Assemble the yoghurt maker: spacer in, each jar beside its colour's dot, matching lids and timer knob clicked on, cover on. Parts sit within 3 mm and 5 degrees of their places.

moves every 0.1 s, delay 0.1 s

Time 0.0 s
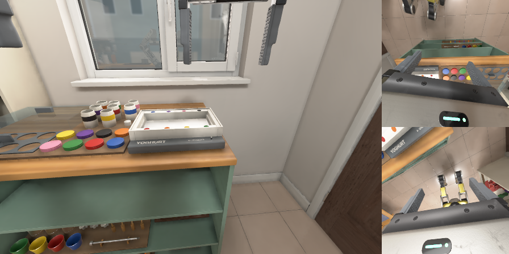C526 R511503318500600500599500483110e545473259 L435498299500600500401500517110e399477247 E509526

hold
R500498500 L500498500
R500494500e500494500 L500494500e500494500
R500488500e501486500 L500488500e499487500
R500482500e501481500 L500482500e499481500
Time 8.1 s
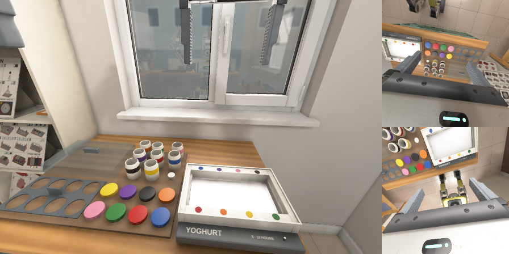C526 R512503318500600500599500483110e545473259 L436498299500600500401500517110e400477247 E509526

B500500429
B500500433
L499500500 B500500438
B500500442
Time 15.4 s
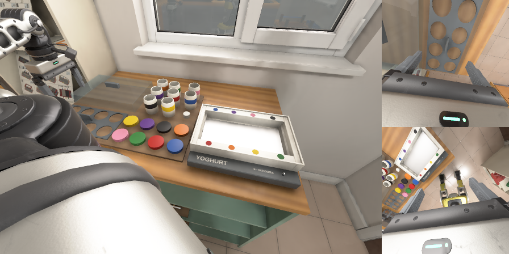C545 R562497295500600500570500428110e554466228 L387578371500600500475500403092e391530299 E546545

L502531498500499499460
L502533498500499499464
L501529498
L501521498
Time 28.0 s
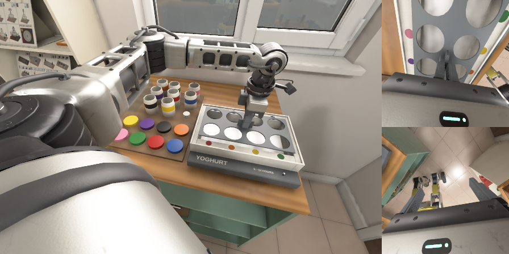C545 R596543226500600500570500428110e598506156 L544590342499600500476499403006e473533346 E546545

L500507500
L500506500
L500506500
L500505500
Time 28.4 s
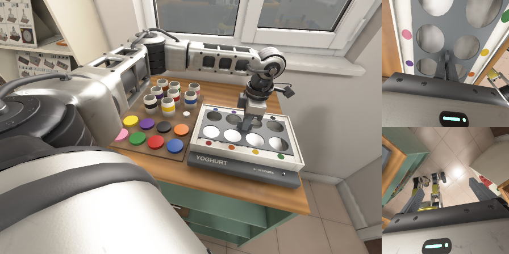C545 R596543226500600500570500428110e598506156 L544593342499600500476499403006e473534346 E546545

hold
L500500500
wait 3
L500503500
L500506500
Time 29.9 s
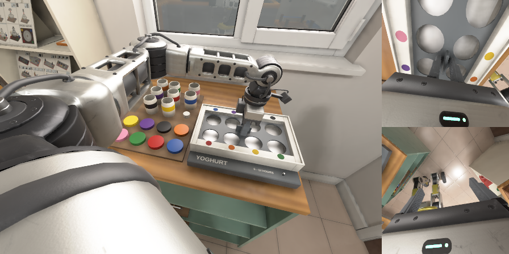C545 R596543226500600500570500428110e598506156 L544597342499600500476499403022e473536346 E546545

L496475502
L492467504
L486470507500499500500
L481479509500497500500
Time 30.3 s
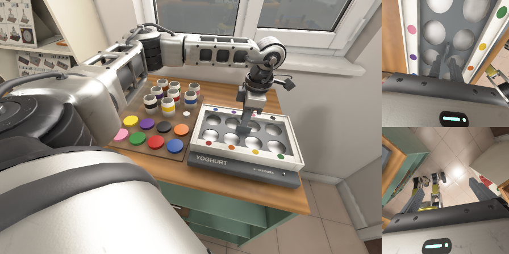C545 R596543226500600500570500428110e598506156 L541585343499600500476500403022e471532347 E546545

R500500500 L477488512500492500500
L473494514500487500540
L465498517500485500540
L458499520500486500540
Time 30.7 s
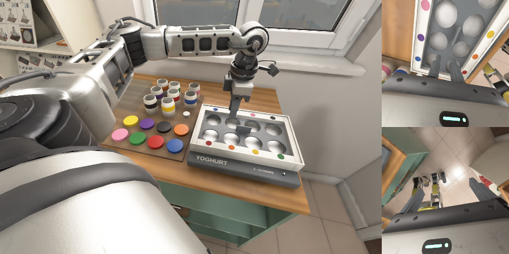C545 R596543226500600500570500428110e598506156 L528581350499600500493500400055e456529347 E546545

L455500522500486500514
L455500522500486500500e459498491
L454500522500486500500e462498490
L454499523500486500500e464500488
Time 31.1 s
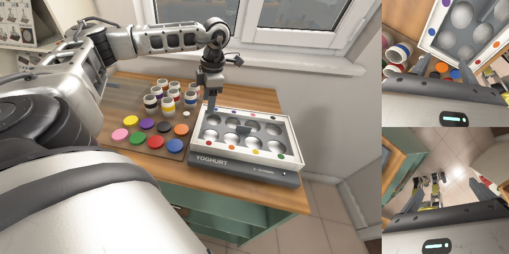C545 R596543226500600500570500428110e598506156 L508580360500600500515500401069e438529344 E546545

L454499522500486500500e467501487
L455500522500486500500e469501486
L455500522500486501500
L454500523500486501500
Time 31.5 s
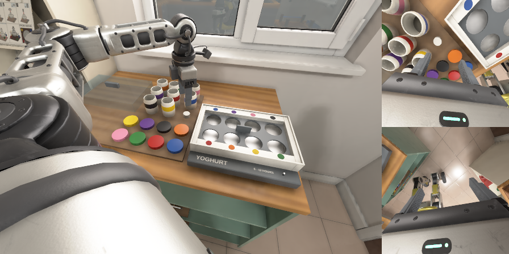C545 R596543226500600500570500428110e598506156 L488580370500600500536500407069e423530337 E546545

L454499523500486500500
L455499522500486500500
L457500521500487500500
L460500520501488500500
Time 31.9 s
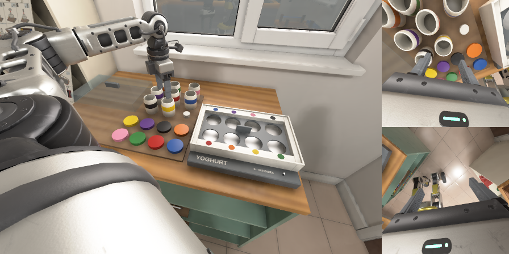C545 R596543226500600500570500428110e598506156 L468580379500600499555499416069e415530331 E546545

L467500516501489501500
L476502512500490501500
L483509509500494500500
L487516507
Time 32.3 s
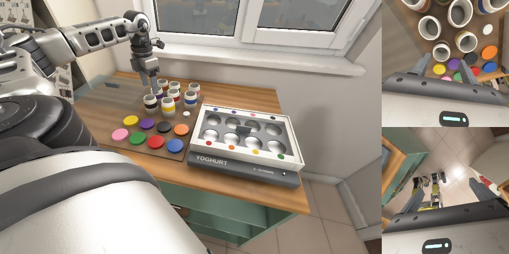C545 R596543226500600500570500428110e598506156 L457581385500600500566500425069e412530329 E546545

L492517503
L498513501
L500507500
hold
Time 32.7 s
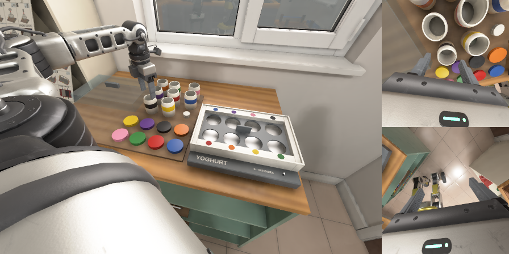C545 R596543226500600500570500428110e598506156 L454587386500600500566500425069e411530328 E546545

hold
hold
hold
L501506498
L502512496
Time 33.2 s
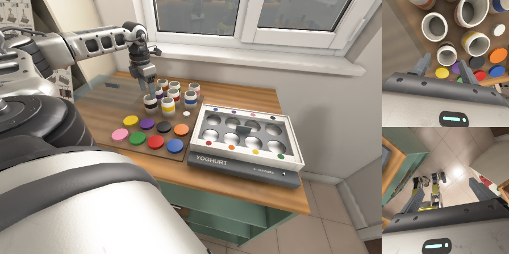C545 R596543226500600500570500428110e598506156 L454588386500600500566500425069e411530328 E546545

L501519497
L500522498
L500518500
L500512500
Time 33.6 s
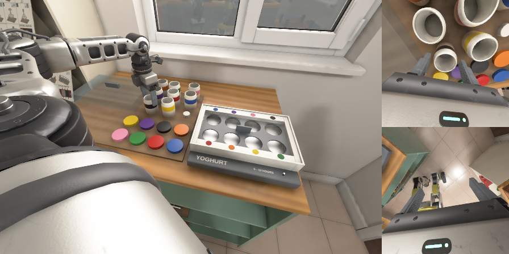C545 R596543226500600500570500428110e598506156 L454597385500600500566500425069e411531328 E546545

hold
L500501500
L500500500500499500475
hold
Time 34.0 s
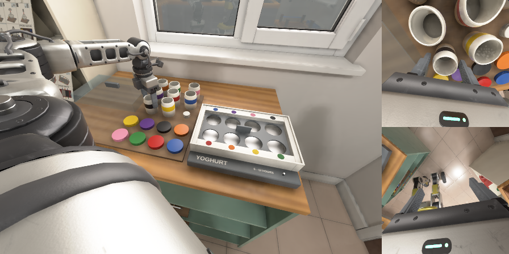C545 R596543226500600500570500428110e598506156 L454598385500600500566500425069e411531329 E546545

L500500500500500500500
hold
hold
hold
hold
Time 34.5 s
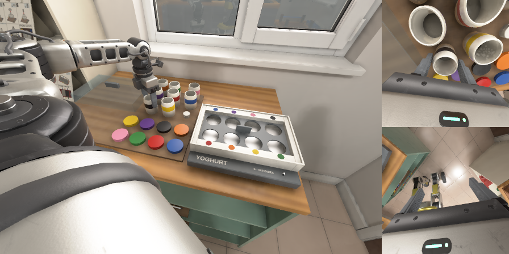C545 R596543226500600500570500428110e598506156 L454598385500600500566500425055e411531329 E546545

hold
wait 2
L500493500
L500484500
L501471500
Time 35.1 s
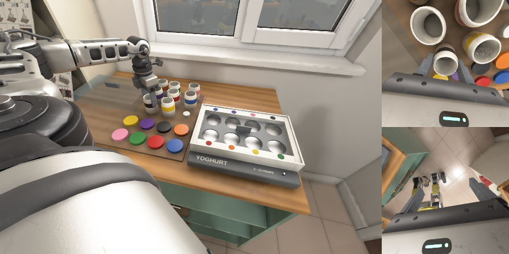C545 R596543226500600500570500428110e598506156 L454595385500600500566500425055e411531328 E546545

L503460499
L510455497
L519456494
L531465490
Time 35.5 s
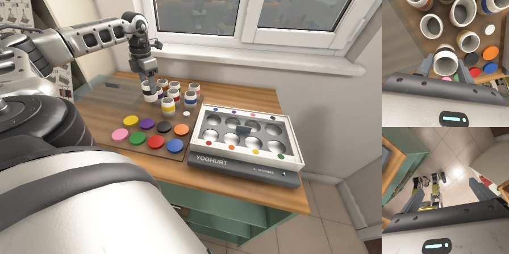C545 R596543226500600500570500428110e598506156 L459576384500600500566500425055e412530329 E546545

L540476486
L546487484
Re500500501 L549495484e523495516
L550500484
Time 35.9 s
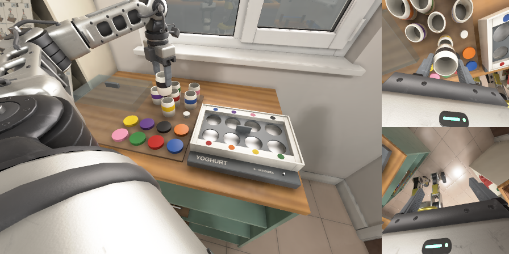C545 R596543226500600500570500428110e598506156 L478569377500600500566500425055e421529336 E546545

L550499484
L549501483
L549500483
L549500483
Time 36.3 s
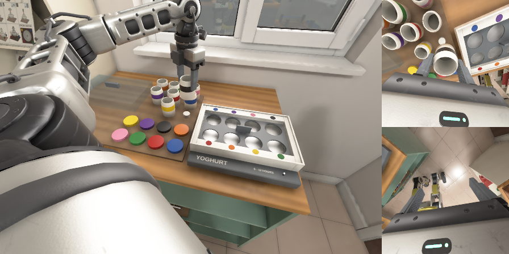C545 R596543226500600500570500428110e598506156 L497569371500600500566500425055e431527341 E546545

L549500484
L549500484e540495509
L550500484e543495507
L550499484e544495504
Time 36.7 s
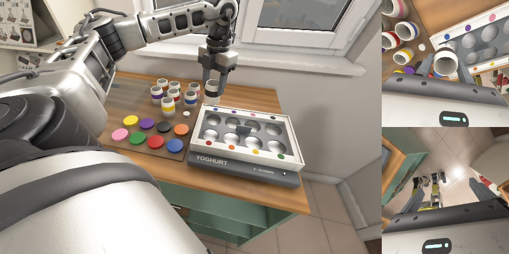C545 R596543226500600500570500428110e598506156 L522570362500600500566500425055e453526347 E546545

L549500483
L549499483
L549500483
L549500484
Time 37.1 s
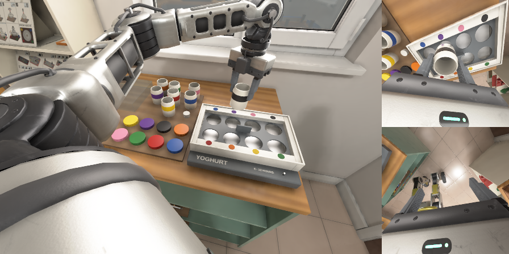C545 R596543226500600500570500428110e598506156 L544569355500600499566500425055e473524346 E546545

L549500484
L548500484
L545500485
L536503488
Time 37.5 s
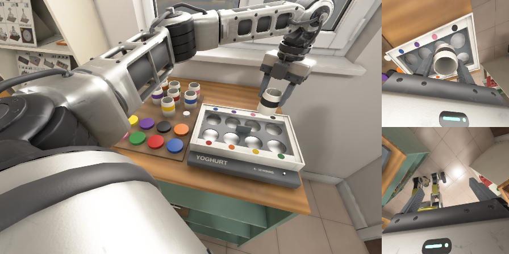C545 R596543226500600500570500428110e598506156 L565569348500600499566500425055e494523339 E546545

L526507491
L513510496
L504510499
L500506500
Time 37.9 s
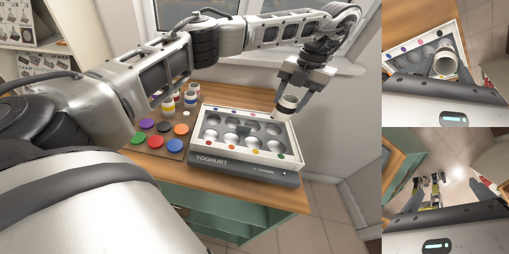C545 R596543226500600500570500428110e598506156 L572573345500600500566500425055e501525335 E546545

L500502500
hold
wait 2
L500506500
L500513500
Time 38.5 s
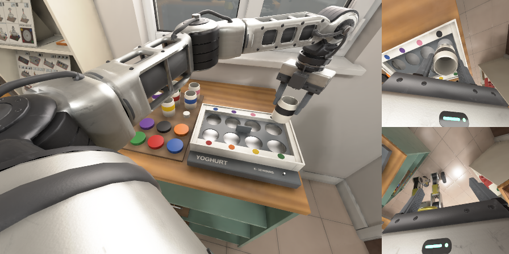C545 R596543226500600500570500428110e598506156 L572574345500600500566500425055e501526335 E546545

L500521501
L500526501
L499525500
L500520500
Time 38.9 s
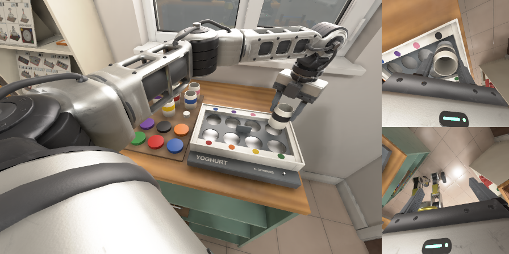C545 R596543226500600500570500428110e598506156 L572584345500600500566500425055e501531335 E546545

L500517500
L500516500
L500513500
L500509500
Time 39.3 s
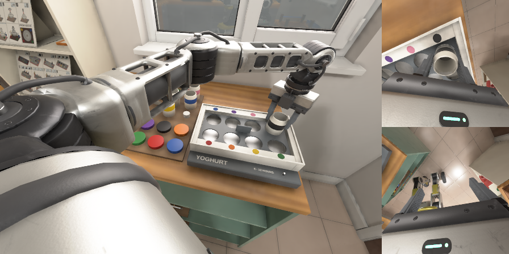C545 R596543226500600500570500428110e598506156 L572591345500600500566500425055e501534335 E546545

L500505500
hold
hold
L500501500500500500510
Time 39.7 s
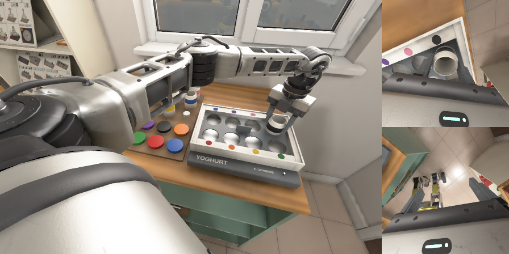C545 R596543226500600500570500428110e598506156 L572593346500600500566500425055e501535335 E546545

L500501500500500500509
hold
hold
L500496500
L500490500
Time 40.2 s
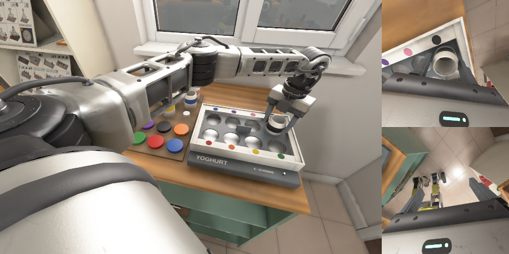C545 R596543226500600500570500428110e598506156 L572593346500600500566500425064e501535335 E546545

L500479500
L499468501
L495466504500499500500
L489475508500498500500
